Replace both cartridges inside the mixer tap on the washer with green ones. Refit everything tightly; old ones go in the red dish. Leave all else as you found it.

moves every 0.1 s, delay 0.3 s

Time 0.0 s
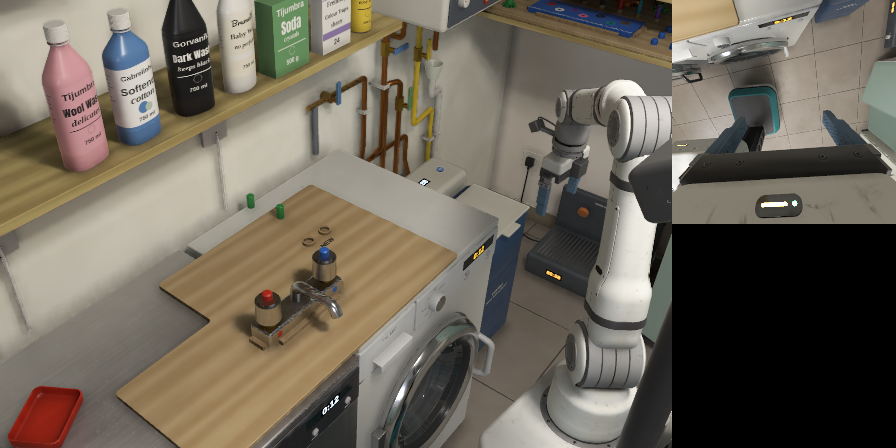C538 R624734577500600501572500569110e621639491

hold
B500500503
B501500511
B501500523
R499500500 B502500538
B502500553
R499500500 B503500567
B504501579
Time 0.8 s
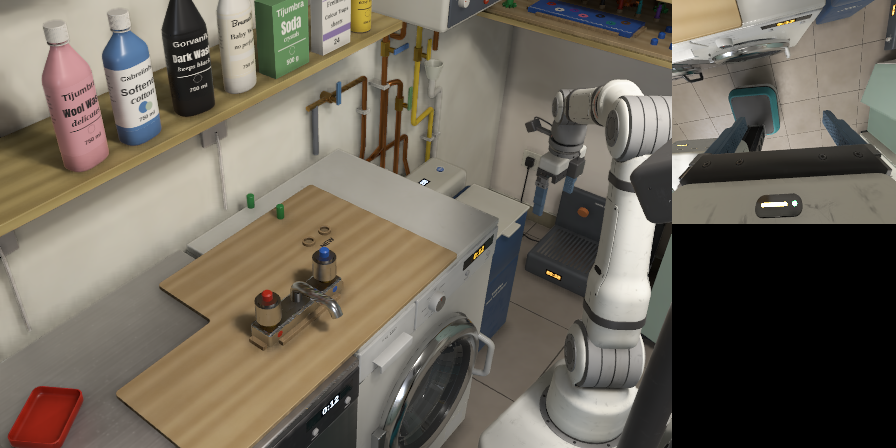C538 R621734577500600501571500571110e620639491

R499500500 B505501591
B505501601
B504501608
B505503614
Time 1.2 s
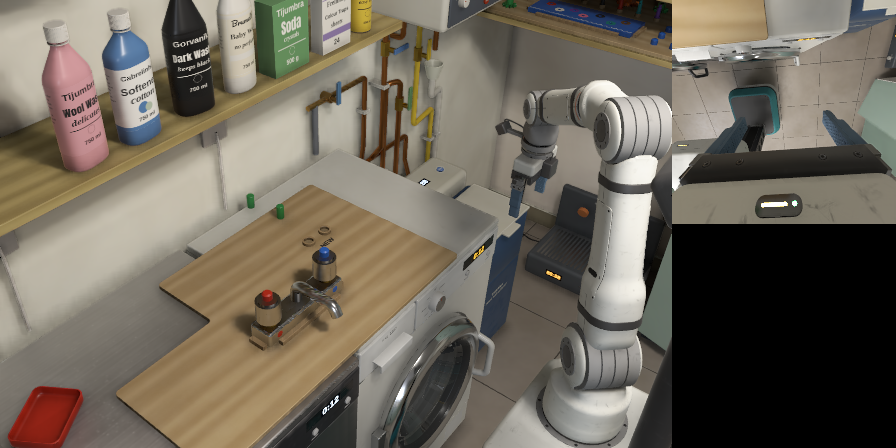C538 R605734576500600501561500579110e616639491

R499500499500499500500 B506505616
B505503616
B503503616
B506508607
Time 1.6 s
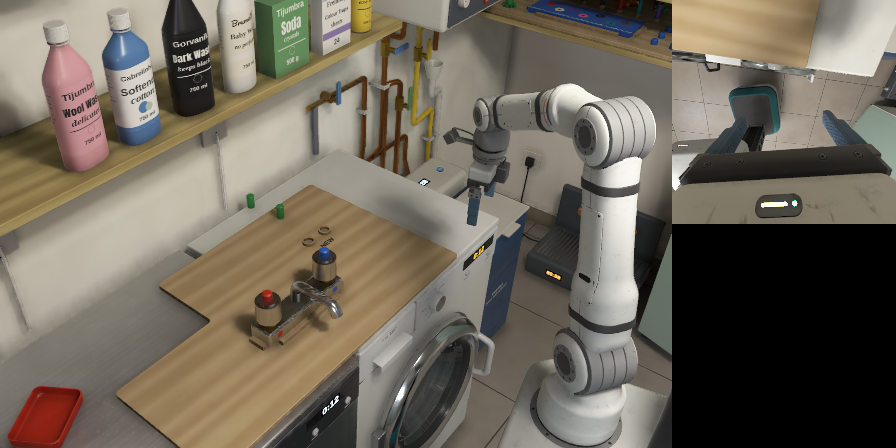C538 R577734569499600501542500591110e607639488

B505506598
B503505592
B504509579
B504510568
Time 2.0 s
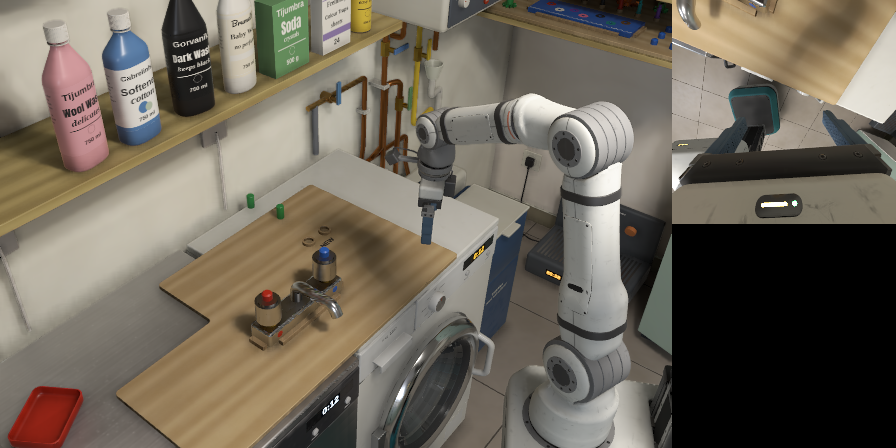C538 R548734553500600501517499598110e598639483

R501500501 B503508559
B503510548
R498500498500501500500 B503510534
hold
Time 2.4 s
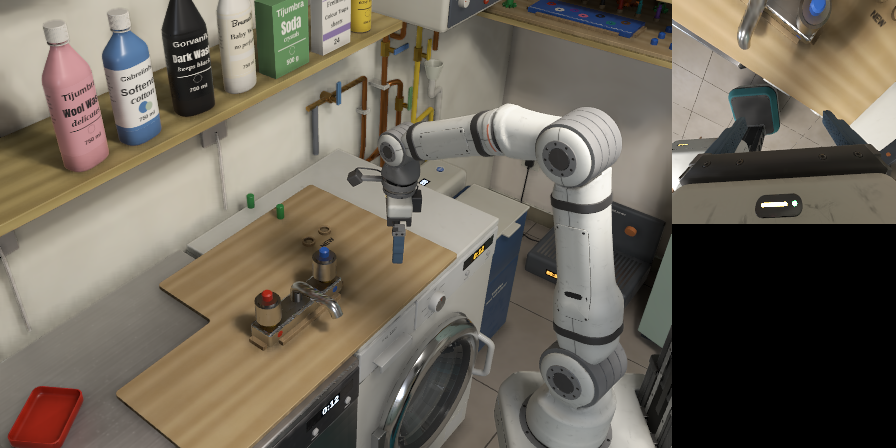C538 R532734540500600501500499600110e593639479

R502500503 B503510508
R500500500 B505510492
R500500500 B509510475
B513510456
